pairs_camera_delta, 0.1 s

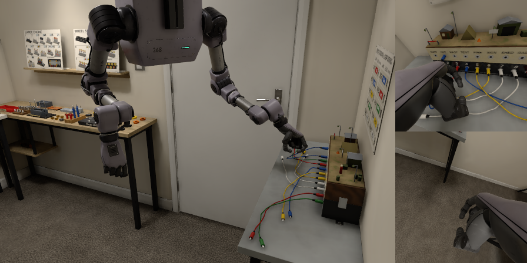R -307 151 1061, -29 69 66, 53 69 -49, 10, tips 15 29 108, 22 64 110, 5 43 74, -11 40 66, -27 38 59. L 427 98 1248, -4 100 -5, -99 -5 -15, 10, tips 15 -29 108, 22 -64 109, 5 -43 74, -11 -40 66, -27 -37 59. Base. Camera 646, -3 -93 -35

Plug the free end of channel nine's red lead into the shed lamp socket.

R: position x=+0 y=+0 z=+0 grip=+1 thumb thumb_x=+0 thumb_y=+0 thumb_z=+0 index index_x=+0 index_y=+0 index_z=+0 middle middle_x=+0 middle_y=+0 middle_z=+0 ring ring_x=+0 ring_y=+0 ring_z=+0 little little_x=+0 little_y=+0 little_z=+0 | L: position x=-7 y=+6 z=-6 rotation rx=-0.8 ry=+8.4 rz=+1.9 grip=+1 thumb thumb_x=+0 thumb_y=+0 thumb_z=+0 index index_x=+0 index_y=+0 index_z=+0 middle middle_x=+0 middle_y=+0 middle_z=+0 ring ring_x=+0 ring_y=+0 ring_z=+0 little little_x=+0 little_y=+0 little_z=+0 | base forward=+0 left=+0 turn_left=+0.0
